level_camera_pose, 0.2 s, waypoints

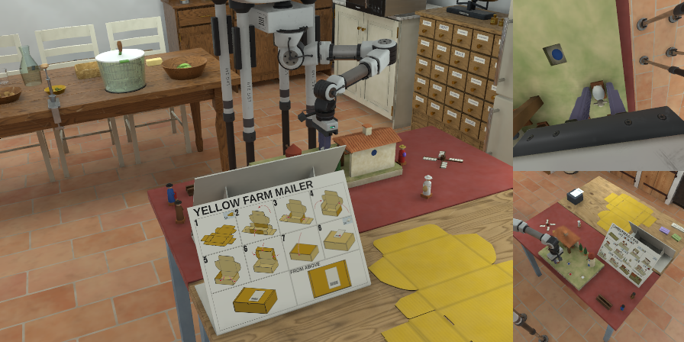R 206 802 1709, -1 100 1, -37 -1 93, 29. Base. Camera 847, -2 46 89, 100 5 0
R552701677499600501463499593029 B500500500

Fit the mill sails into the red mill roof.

R552691677499600501462499593029 B501500500
